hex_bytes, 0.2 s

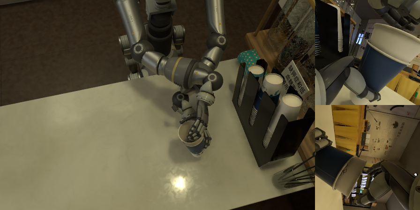R 125 912 317, -76 49 -43, 34 -28 -90, 67, tips 13 -1 105, 17 79 106, 3 79 105, -10 79 102, -23 80 90. L 178 1043 302, -14 33 -93, -91 34 26, 66, tips 13 2 104, 18 -77 105, 3 -77 105, -11 -75 102, -23 -72 92. Camera 1156, 2 91 41, 100 -2 0

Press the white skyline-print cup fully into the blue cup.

8B77F58318008008003F48008067FE8007EA7FF8007D48018007FE8008008057FD8008018008008008005EA800800800800800800800800800800800800800800800
